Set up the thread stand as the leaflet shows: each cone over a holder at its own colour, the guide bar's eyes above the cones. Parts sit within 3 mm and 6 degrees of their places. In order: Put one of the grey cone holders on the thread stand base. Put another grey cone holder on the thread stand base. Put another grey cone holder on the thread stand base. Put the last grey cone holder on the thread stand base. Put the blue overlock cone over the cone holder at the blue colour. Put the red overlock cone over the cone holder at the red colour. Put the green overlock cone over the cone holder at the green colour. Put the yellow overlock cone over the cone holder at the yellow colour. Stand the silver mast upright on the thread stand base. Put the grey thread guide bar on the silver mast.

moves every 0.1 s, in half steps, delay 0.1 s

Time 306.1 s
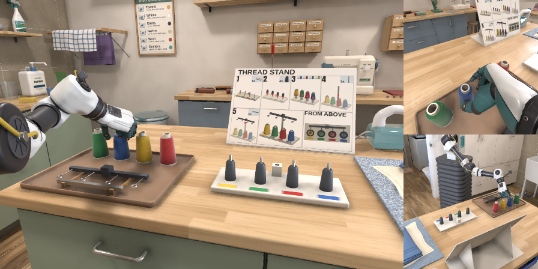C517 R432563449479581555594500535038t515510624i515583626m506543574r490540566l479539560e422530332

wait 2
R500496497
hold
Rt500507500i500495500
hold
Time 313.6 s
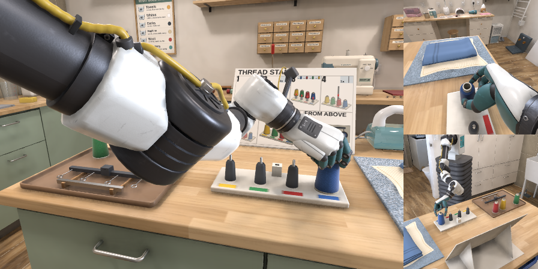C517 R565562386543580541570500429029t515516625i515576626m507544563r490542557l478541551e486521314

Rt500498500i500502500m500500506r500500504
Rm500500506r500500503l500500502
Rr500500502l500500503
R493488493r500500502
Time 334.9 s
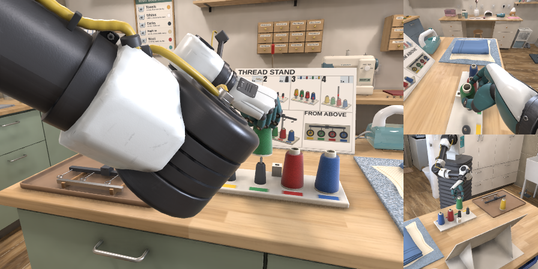C517 R530543397527580554590500456022t515520624i514569625m507545562r490543556l478542551e491523303

R498516496501500498500
R498522496
R497534498
R498546499
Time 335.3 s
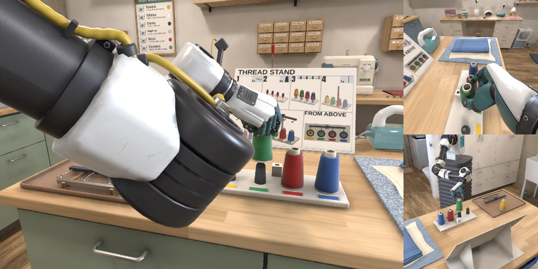C517 R530547397528579554590499456022t515520624i514569625m507545562r490543556l478542551e490524302

R498554499
R498556499
R496544499
R497528498
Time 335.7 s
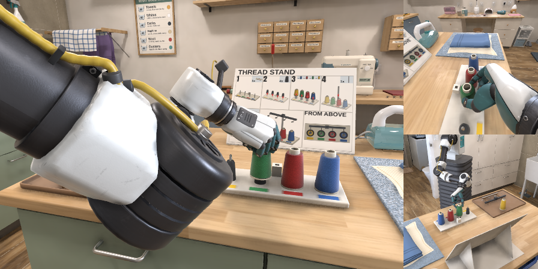C517 R530559397527579554590499456022t515520624i514569625m507545562r490543556l478542551e486529302

R498512499
R498502499
hold
hold
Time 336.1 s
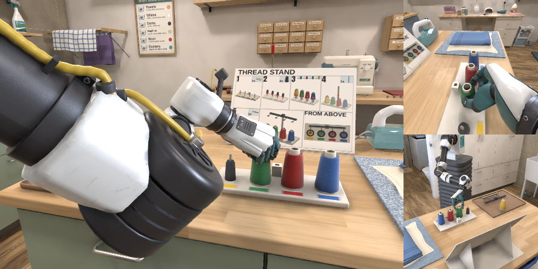C517 R530562397528579555590499456022t515520624i514569625m507545562r490543556l478542551e484531302

Rt501508499i501493499
Rt499500500i500499500
Rt500498500i500502500
Rt500496500i500504500
Rt500490500i500512500m500499503r500499502l500499501
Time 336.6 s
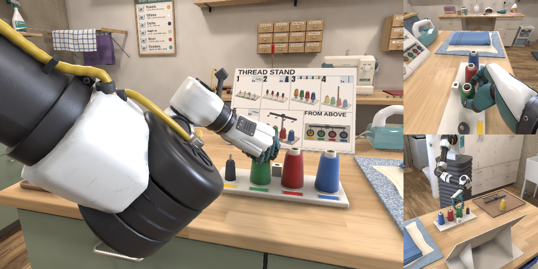C517 R530562397528579555590499456025t515518625i514571626m507545562r490543556l478542551e484531302

Rt500490500i500513500m500499506r500497503l501497503
Rt500495500i500509500m499500507r500498506l501498505
Ri501503500m499500506l500499503
Rm500500505r500500503l500500502
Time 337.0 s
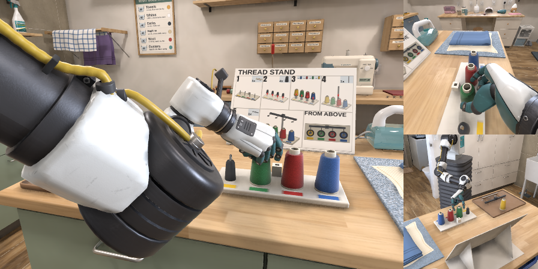C517 R530562397528579555590499456040t515509625i514583626m507544568r490540560l479539554e484531302

Rm500499504r500500502l500500502
R498486499t500501500r500500502
R497468500r500500502
R487446505500496500500m500500501r500500502l501500502
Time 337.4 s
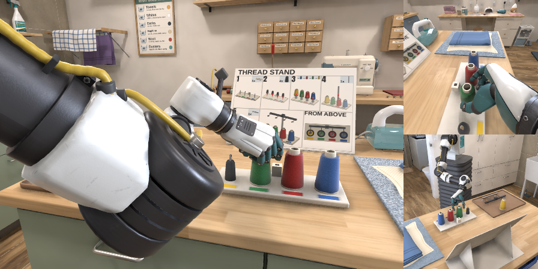C517 R530561397527579554590499456039t515510625i515584626m506543573r490540563l478539557e484531302

R471430514500492500500r500500502
R447436526500484500500
R424460539500476500500l500500501
R406486546499470502500
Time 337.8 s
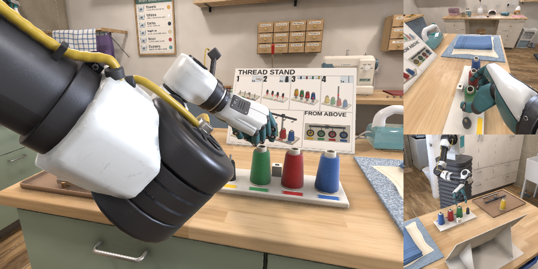C517 R525550400524579556592499461038t515510625i515584626m506543574r490540566l479539559e485528304

R401498550499468502500
R400504552500468500500
R400506552500468500500
R401506550498468499500
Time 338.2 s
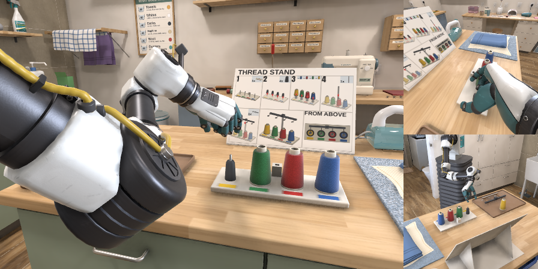C517 R505549410511580559598500482038t515510625i515584626m506543574r490540566l479539559e473535309

R401506550500468500500
R401506550499468502500
R401504550499468502500
R401504550500468500500
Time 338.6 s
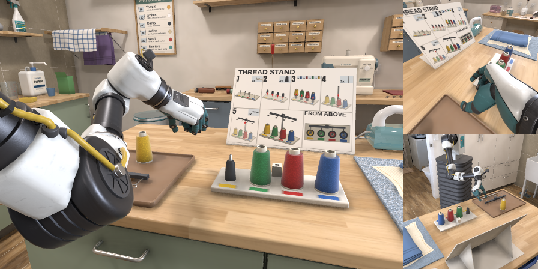C517 R484551421498581559600500504038t515510625i515584626m506543574r490540566l479539559e459539315

R401506550500468500500
R409506546500470500500
R420502541500474500500
R437500531500478500500
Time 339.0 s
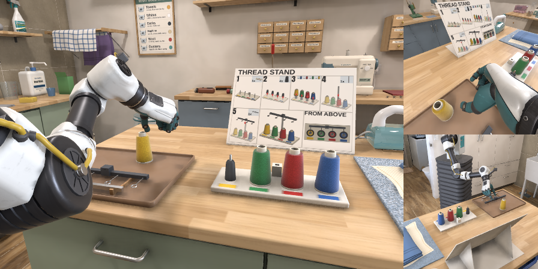C517 R464552431485581557597500526038t515510625i515584626m506543574r490540566l479539559e445540320

R453498521500484503500
R472500512
R488496504500496500500
hold
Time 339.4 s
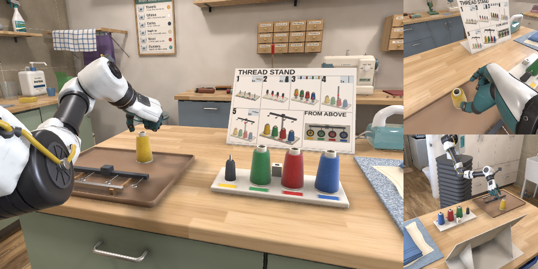C517 R454553437478581554593501537038t515510625i515584626m506543574r490540566l479539559e439538324

hold
hold
hold
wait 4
R495510504
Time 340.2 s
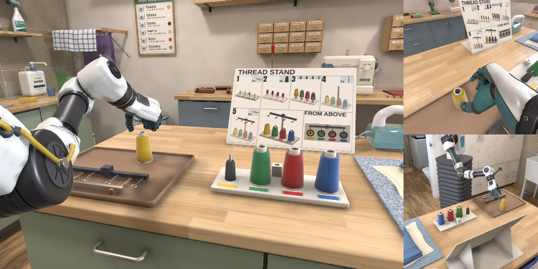C517 R454553437478581554593501537038t515510625i515584626m506543574r490540566l479539559e439538324

R492526514
R487536522503500500500
R486540527
R488534524
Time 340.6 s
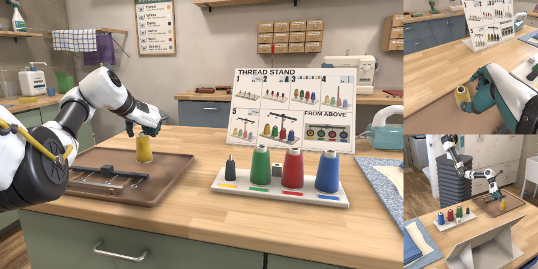C517 R452559440478581554593500538038t515510625i515584626m506543574r490540566l479539559e437537325

R490524518
R494512508
hold
hold
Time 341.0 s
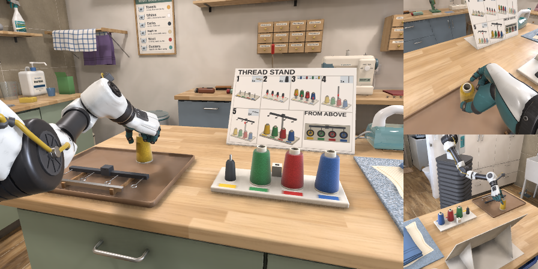C517 R451564444478581555593500537038t515510625i515584626m506543574r490540566l479539559e435535328

hold
Rt500504500i500497500
hold
Rt500504500i500497500
Rt500504500i500495500
hold
Rt500504500i500495500
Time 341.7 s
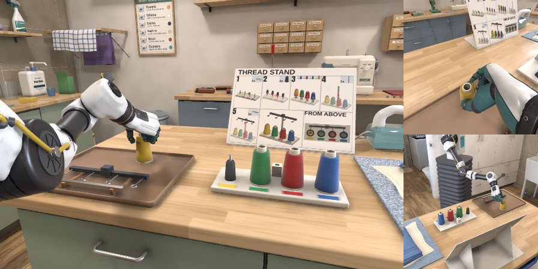C517 R451564444478581555593500537032t515515625i515580626m506543574r490540566l479539559e435535328

Rt500504500i500494500
Rt500504500i500494500
Rt500504500i500493500
Rt500501500i500493500
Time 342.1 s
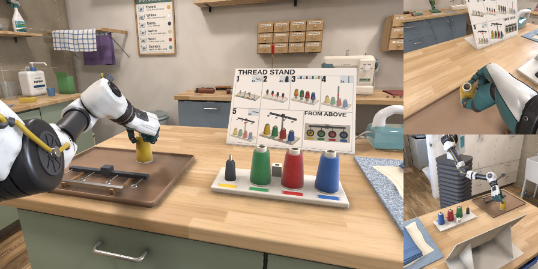C517 R451564444478581555593500537024t515519625i515573626m506543574r490540566l479539559e435535328

Rt500503499i500495499
Rt501509498i501491497m500500498r500500498l500500499
Rt501516497i501487496m500500497r500500497l501500497
R497496498t501516497i501486497m500500497
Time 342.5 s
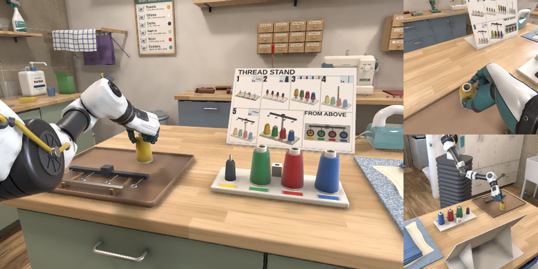C517 R451564444478581555593500537022t515519624i515569626m506544574r490540565l479539559e435535328

R498486496t501516497i502486497m500500497r500500497l501501497
R502468494500502500500m500500497r500500497
R522454483500506500500m500500497l500500498
R546452466500514500500m500500497r500500497l500500498
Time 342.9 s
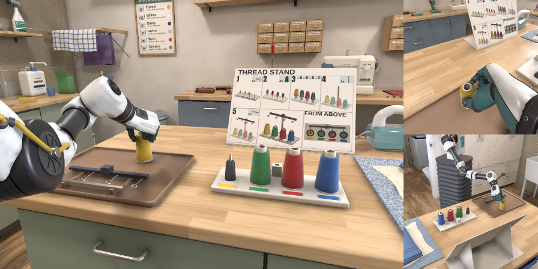C517 R451562444478581555593500537021t515520624i515569626m506544570r490540561l479540555e435535327

R566458451500518500500
R580462442500522500500m500500497r500501497l500501498
R585466438500524500500
R587468436500526500500m500500497l500501498
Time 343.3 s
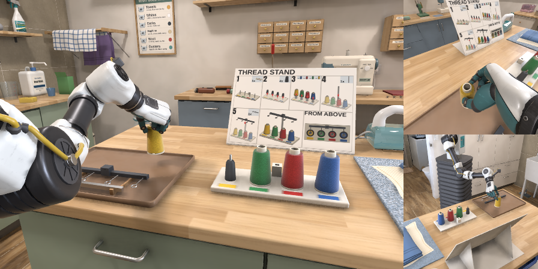C517 R464554435484581557597500526021t515520624i515569626m506544566r490540559l479540553e443538323

R587468436500526500500m500501498r500501499
R585468438498524499500
R585466438498524499500
R585466438500526500500m500501499r499501499l500501500
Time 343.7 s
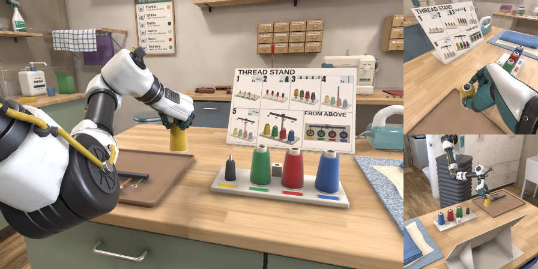C517 R482548423495581559600500509021t515520624i515569626m506544563r490542557l478541551e458539316

R587468436500526500500
R585468438498524499500
R580470442498522499500
R570474449500520500500
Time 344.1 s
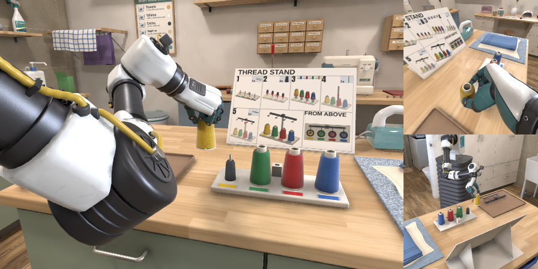C517 R501543410505581559600500491022t515520624i515569626m506545563r490542556l478542551e475534309

R552488461500516500500
R529506476500510500500
R511514491
R501508498
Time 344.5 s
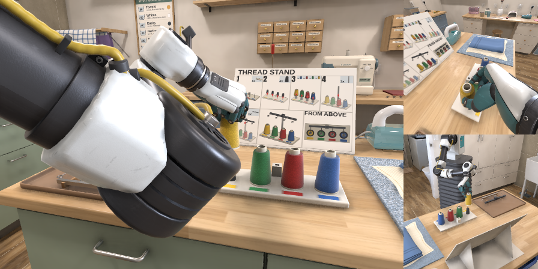C517 R512541402512581558598500480022t515520624i515569626m506545562r490542556l478542551e488527303

hold
hold
hold
R500504497
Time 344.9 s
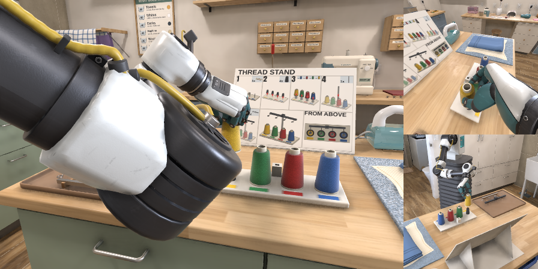C517 R513542402512581558598500479022t515520624i515569626m506545562r490542556l478542551e488527302

R498510496500500497500
R497516498
R497520498
R498532499
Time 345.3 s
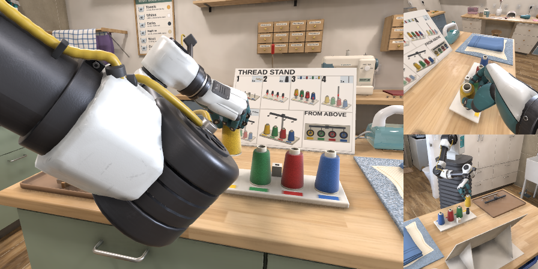C517 R513545402513581558598499479022t515520624i515569626m506545562r490542556l478542551e487528302

R498546499
R498556499
R498558499
R497546498
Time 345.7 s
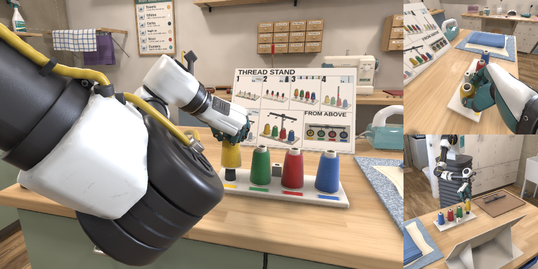C517 R513554402513581557598499479022t515520624i515569626m506545562r490542556l478542551e483532300

R497530498
R498514499
hold
hold
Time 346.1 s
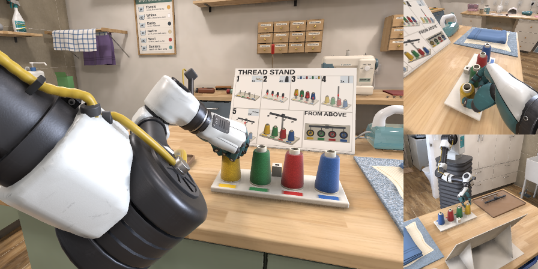C517 R513562402513581558598499479022t515521624i515570626m506545562r490542556l478542551e480535299

hold
hold
R497498500
hold
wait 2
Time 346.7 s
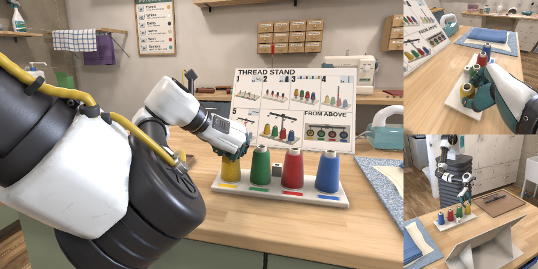C517 R513562402513581558598499479022t515520624i515570626m506545562r490542556l478542551e480535299

Rt501507499i500493499
Rt499500500i500499500
Rt500498500i500502500
Rt500496500i501504500
Rt500490500i500512500m500499503r500499502l500499501
Rt500489500i500513499m500499506r501497503l501498505
Rt500494500i499508499r500499506l500499503
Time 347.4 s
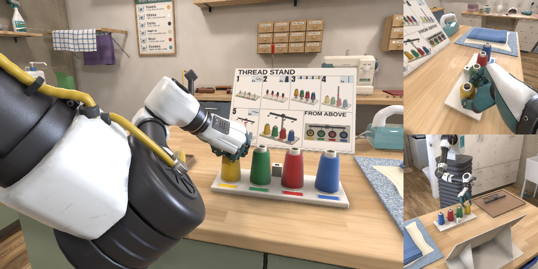C517 R513562402513581558598499479030t515515624i516576626m506545563r490542557l478542551e480535299

Rm500500506r500499504l501498503
Rm500500505l501498503
Rt500501500i500499500m500499505r500500502
R498486499r500500502l500500502
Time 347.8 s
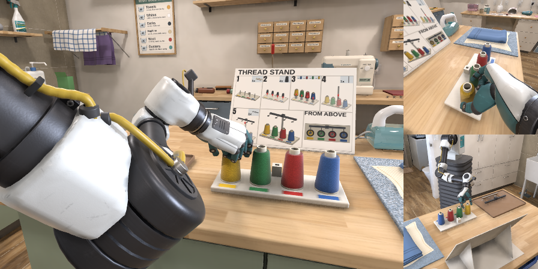C517 R513562402513581558598499479040t515509624i515584625m506544571r490540562l479539556e480535299

R498466499r500500502l500500502
R490446498498494499500r500500502
R475430497498486499500r500500502
R459442493497476498500l500501501
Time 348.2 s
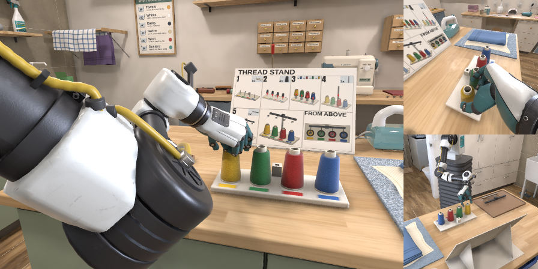C517 R512557402512581558598499481038t515510624i515583625m506543574r490540565l479538559e482533300

R444472492492468497500
R437500492492462497500
R433512494492462497500
R433516494493460495500
